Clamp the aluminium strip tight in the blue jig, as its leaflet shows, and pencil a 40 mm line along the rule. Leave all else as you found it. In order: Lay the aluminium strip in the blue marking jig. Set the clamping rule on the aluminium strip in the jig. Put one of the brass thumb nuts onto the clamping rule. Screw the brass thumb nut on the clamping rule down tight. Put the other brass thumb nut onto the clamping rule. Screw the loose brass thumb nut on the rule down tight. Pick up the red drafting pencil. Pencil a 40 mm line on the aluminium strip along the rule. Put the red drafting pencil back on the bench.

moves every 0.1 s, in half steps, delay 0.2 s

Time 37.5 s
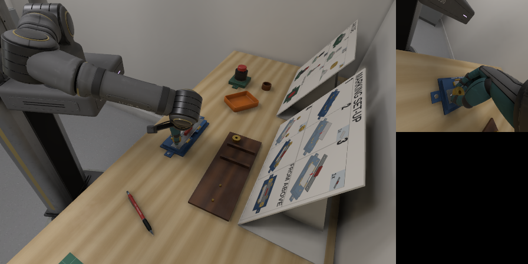C542 R488622379500600500484500599018t513523605i518553606m503554605e421553361

R500512500
hold
hold
hold
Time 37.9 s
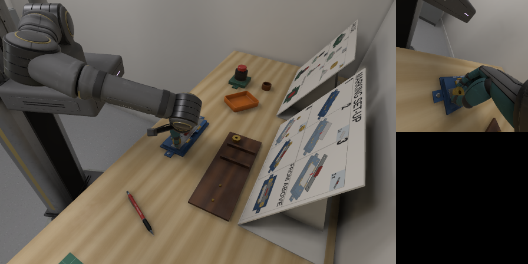C542 R488624379500600500484500599018t513523605i518553606m503554605e421554361

hold
R500500500498548499500e456496487
R500500500498594499500
R500500500498638499500
R502500501501658498500
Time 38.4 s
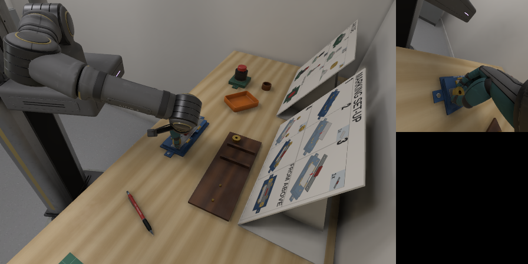C542 R488625379500600500487500599018t513523605i518553606m503554605e421554361

R502500501501666498500e403406507
R500500503501666498500
R499502504503660500500
R498504506504652498500t501515496i498488496m501496499
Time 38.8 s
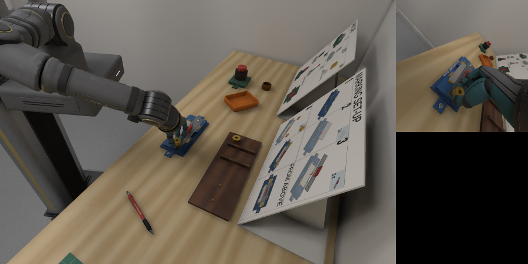C542 R488625380499600498564502577018t513523605i519554606m503554605e403542360

R499502504503644497500e645312663
R503496497500640494500
R504486485494640495500t500509497i500495498m501494499
R504486480493636496500t500506498i500498499m500494499
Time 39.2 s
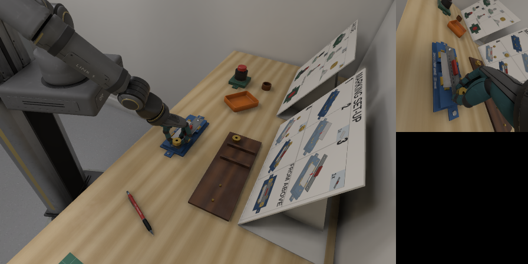C542 R488627382497600501598503520010t514528604i517547604m503555605e413520371

R502486478491634498500
R501486477494630498500e573486643
R498488480494628498500t498504498m499492497e559500620
R495488481494626498500m500491496e544510579
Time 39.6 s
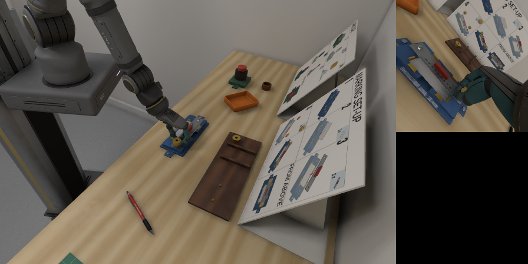C542 R489626382499600502589502454003t516534602i517544603m504556606e433508398

R493488484496632499500t497505498m500492497e537520539
R489490488499644502500t496506498i500496499m500492497
R485496496500656503500
R485500503503664503500
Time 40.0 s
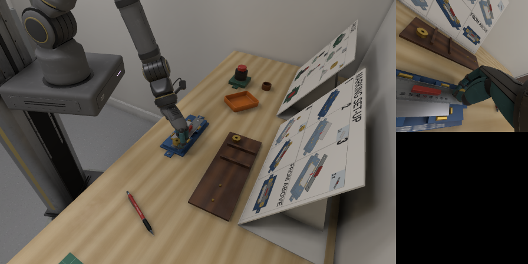C542 R491625380502600500543499410004t519533602i517545603m504554605e441509412

R485502506505668504500t494507498i499496499m500496499
R486502507505668504500
R489502509506668502500i499495498m500495498e542580447
R491504514504668501500e525586417
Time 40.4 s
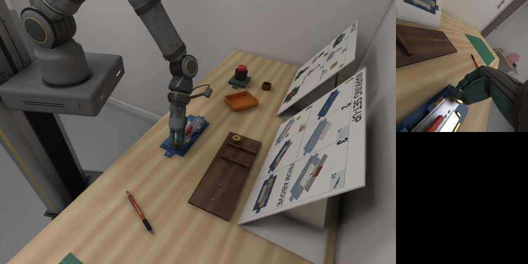C542 R490625378502600498465499406002t520533602i518544604m503552605e448516410

R494504513504668501500e505588392
R496502515504668501500e481590370
R498502514504668501500e457590362
R501502514503668500500t494505498e436582365
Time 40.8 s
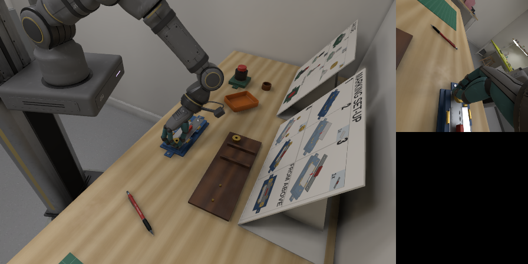C542 R488625377501600499406500465001t520535602i517545604m503553605e453528400

R505500512503642500500t494502499i500496499m501495499e432568388
R507500511503600500500t493493501i500505500m501501499e446546424
R511500509503556500500t492484502i500514501m501507500e468530457
Rt492482503i500516501m500508500
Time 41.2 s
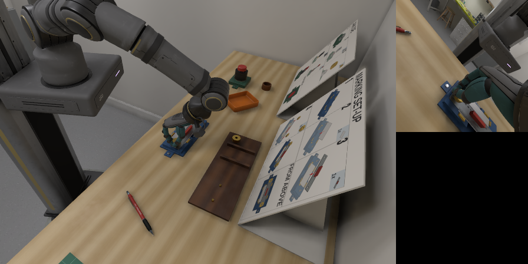C542 R487625378500600499411500546001t521536602i517546604m503553605e445539380

Rt490482502i500515501m500508500
Rt492488500i500507500m500504500
Rt497496500i500502500
Rt500501500i500499500
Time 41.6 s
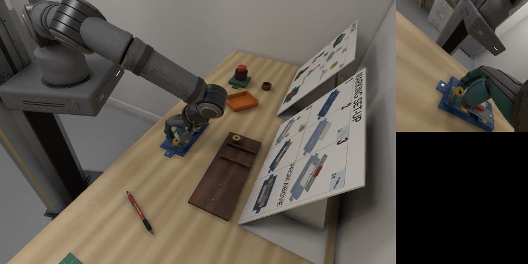C542 R488625379500600500425500566032t513517605i518562606m504562605e442543375

Rt502503500
R500498500500470500500e504510501
R500498500500426500500
R501498498501382498500
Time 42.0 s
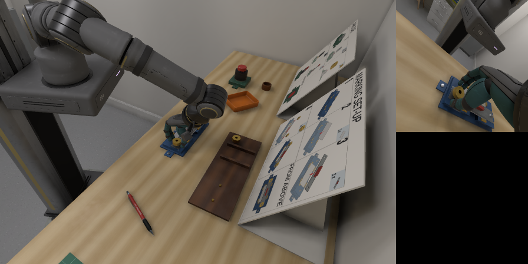C542 R488625379500600500425500566034t512516605i518562605m504562605e442543375

R503498500500354500500
R503498500500340500500
R504498501497336500500
R503498500497334500500
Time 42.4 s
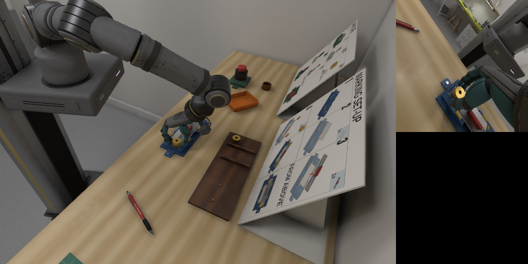C542 R488625379501600500401501517033t513516605i518562605m504562605e444543377

R503498503499334502500
R500498503499334502500
R500498503499334502500
R500498503500334500500
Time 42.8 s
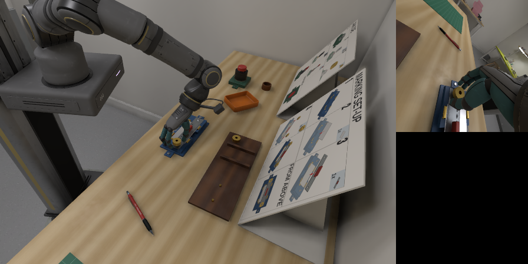C542 R489625379501600500422500437033t513516605i518562605m504562605e445535382

R499498504500336500500e433426499
R498498506500336500500
R498498506499336502500e416438492
R496498505499334502500
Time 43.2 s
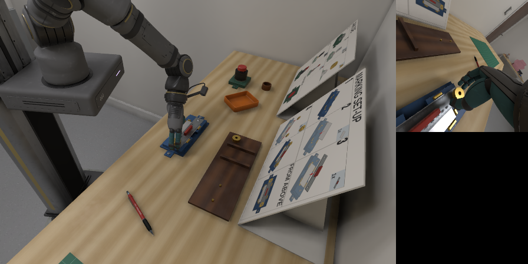C542 R489625379501600500496500400033t513516605i518562605m504562605e438524383

R496500505500334500500e409462478
R493500505500334500500
R492500504502336501500
R492500501502336501500
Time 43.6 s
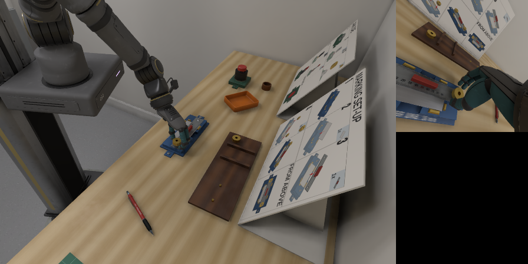C542 R489625380501600500572499431033t513516605i518562605m504562605e426515381

R491502498500336500500
R492502494500334500500e452562436
R493500489500334500500
R495500488500336500500
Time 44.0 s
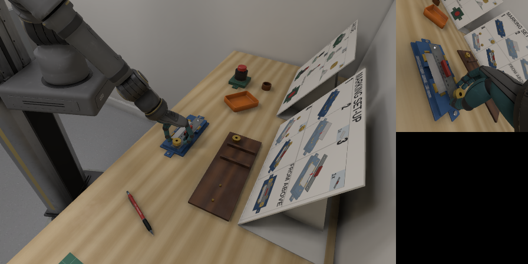C542 R489625381500600500598500519033t513516605i518562605m504562605e413519373

R499498489501336498500
R501500490501336498500
R502500491502336501500
R502500491502336501500
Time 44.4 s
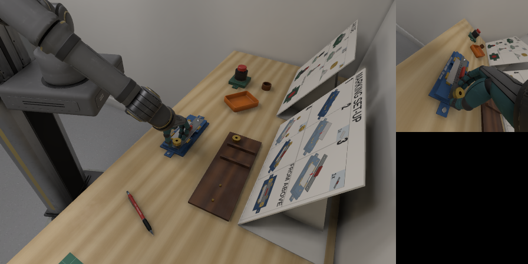C542 R488625380500600499559500581033t513516605i518562605m504562605e414527368

R502500494500336503500
R504500495499336502500
R505500497499338502500i500499500m500499500
R507500498499338502500t500505500i500494500m500495500
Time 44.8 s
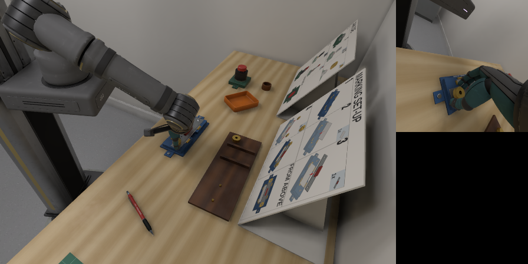C542 R487625379501600500478500598033t513516605i518562605m504562605e427538367

R506498500500338503500
R507498501500366503500t500505500i500494500m500495500
R506498502500410503500t500504500i500494500m500495500
Rt500499500i500494500m500495500
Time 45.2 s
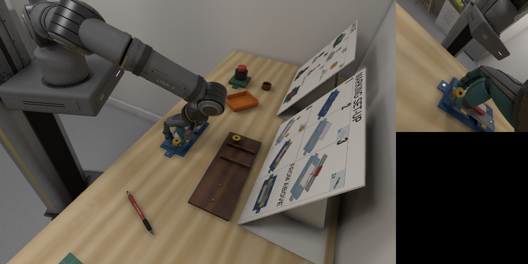C542 R488625379501600500413501549025t513520605i518557606m504558605e441543374

Rt500499500i500494500m500495500
Rt499502499i500498499m500499499
R503500500t500509498i500495498m500499499
Rt501514497i499493497m500498498
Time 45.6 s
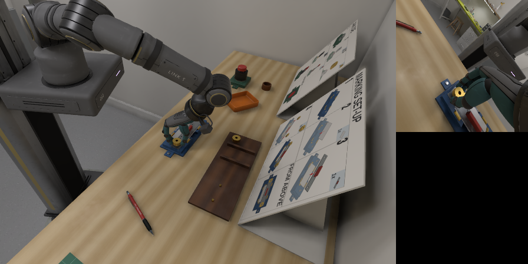C542 R488625379500600500403499523021t513519605i518553606m504554606e445543378

Rt501515497i499490497m500496499
R502500501498530499500m500495498
R499500502498574499500
R499500502498618499500
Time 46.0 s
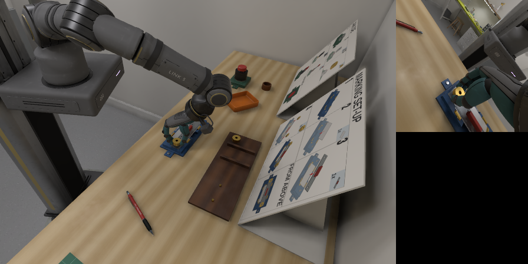C542 R488625379500600500403500524018t514523604i518554606m504555605e445543378

R499500502501646498500e437500447
R500500503503660500500
R502500501503664500500
R502498501503666500500
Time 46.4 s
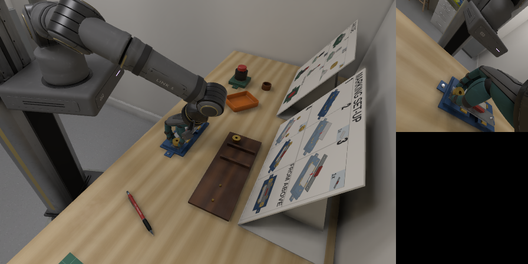C542 R488625379501600499429501570018t514523605i518553606m503555605e441543375

R502498501503666500500
R502500501503666500500
R502500501503666500500
R503500500502666501500
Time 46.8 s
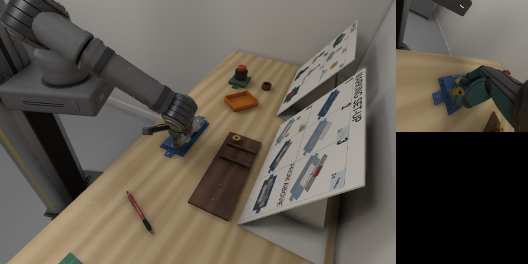C542 R488625380500600500515500599018t514523605i518553606m503555605e423535366

R503500500500666500500t499513496
R501500498500664500500
R501500498500664500500
R501500496500664500500
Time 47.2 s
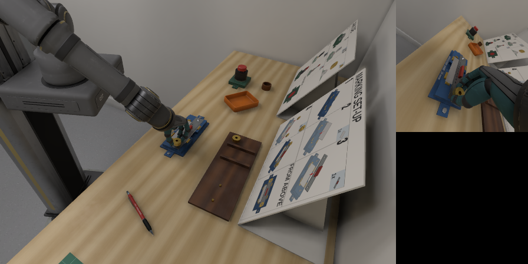C542 R488625380500600500578500562018t514522605i518552605m504554605e414527368

R501500496500666500500e551446561
R500500494498666499500
R500500494497666500500e583482554
R498500493496664502500
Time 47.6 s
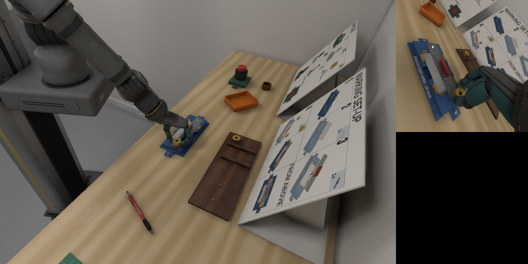C542 R489625381500600502599500483018t512522604i518552605m503554605e415516375

R497500495497664503500e591524532
R495500496497664503500
R494500498499664504500
R496500499499664504500e579566506
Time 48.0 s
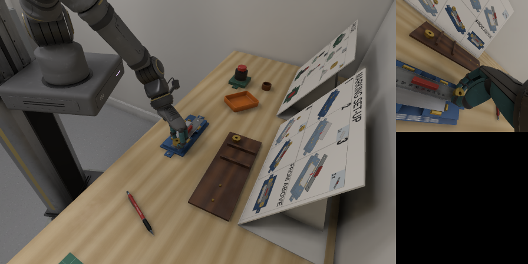C542 R490625380502600501553500415018t513522604i518552605m504554605e427515382

R494500500500664503500
R494500500500664503500
R494500500500664503500
R496500502500664503500
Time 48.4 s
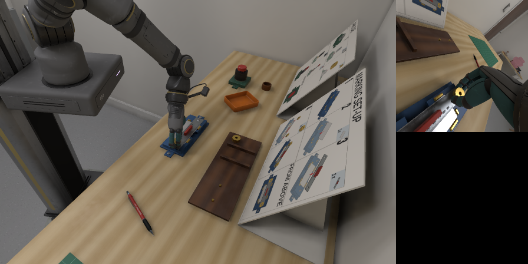C542 R489625379501600500472500404018t513522604i518551605m504554605e439523384

R495500503502664501500
R496500505502664501500e514568478
R497500503502662501500
R497500503502662501500
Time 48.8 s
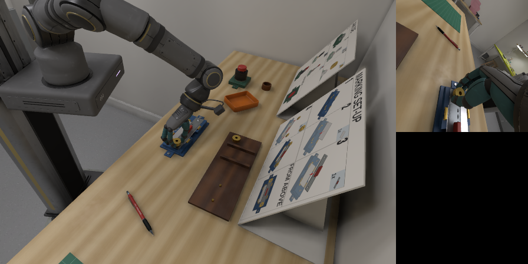C542 R489625378501600499409500458018t512522604i518552605m503554605e446534383

R499500504503662500500t501513496m500496499
R500500503503638500500t501506499i500496499m500498500e460524454
R500500503503596500500t500499500i500499500m500499500e463518461
R502500501502554501500i500501500m500501500
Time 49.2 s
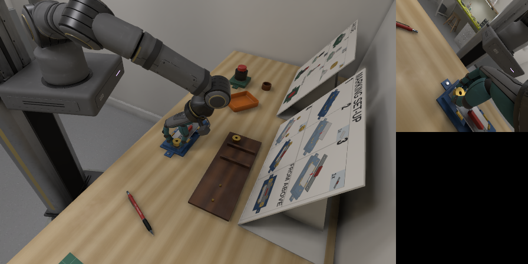C542 R488625379500600499408501539018t513523604i518552605m503555605e445542379

Rt499498500i500501500m500502500
Rt500498500i500502500m500503500
Rt500496500i499503500m500503500
Rt500495500i499508499m500505500
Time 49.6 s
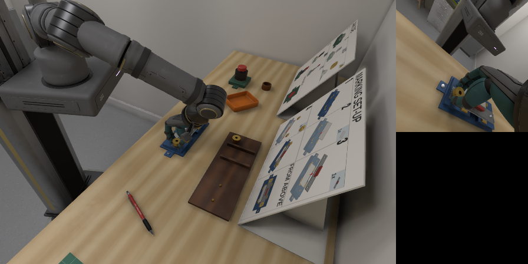C542 R488625379500600500425500566022t513521604i518555606m503556605e441544374

Rt500497500i499509499
Ri500505500
R500498500498498499500
R500498500498466499500
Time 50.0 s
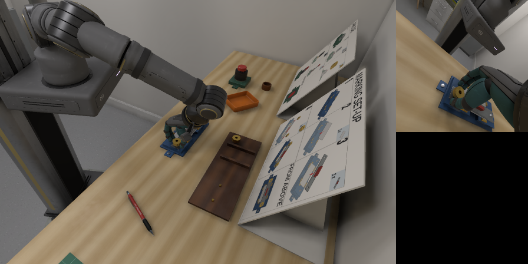C542 R488625379500600500425500566032t513517604i517562605m503561605e441544374

R503498500498420499500i500499500
R503500500500376500500
R504500501500352500500
R502498501499340502500
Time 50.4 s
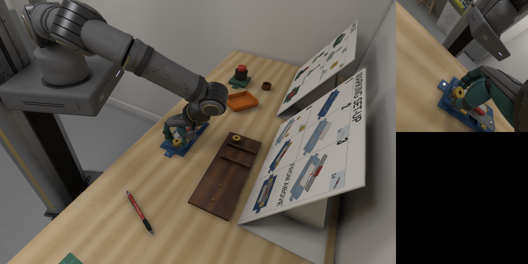C542 R488625379501600500413501550033t513516604i518562606m503562605e442544375

R503498503499336502500e507454526
R503498503499334502500
R503498503499334502500
R503498503499334502500
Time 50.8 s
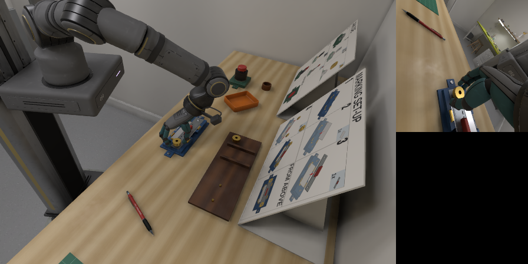C542 R488626379501600500404501473033t513516604i518562606m503562605e446540380

R500498503499334502500e455428501
R500498503500336500500
R497498503500336500500
R499498504500336500500e421430491
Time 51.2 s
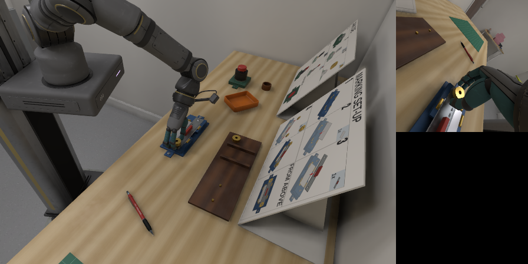C542 R489625379500600500457500410033t513516604i518562606m503562605e442530382

R496498505500334500500
R496500505500334500500e408450485
R493500505500334500500
R493500505500334500500e408482470
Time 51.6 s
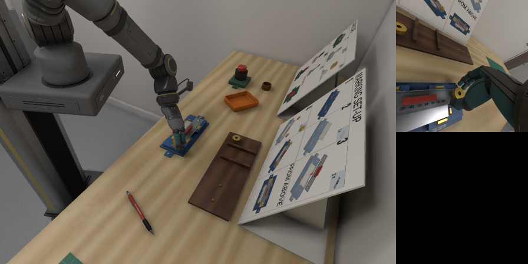C542 R489625379500600500539500408033t513516604i518562606m503562605e432520381

R492500504500334500500e413502461
R493500499500336500500
R493500496500336500500
R494500495500336500500e466556448
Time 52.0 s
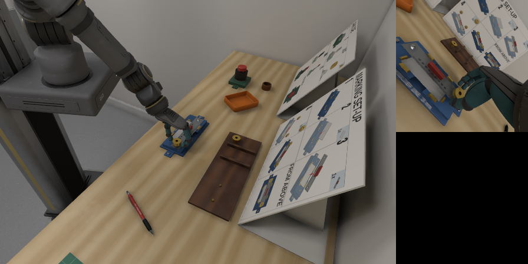C542 R489625380500600500595500469033t513516604i518562606m503562605e419515378

R494500492500336500500e494566451
R495500491500336500500
R498500490500336500500
R499500489500336500500
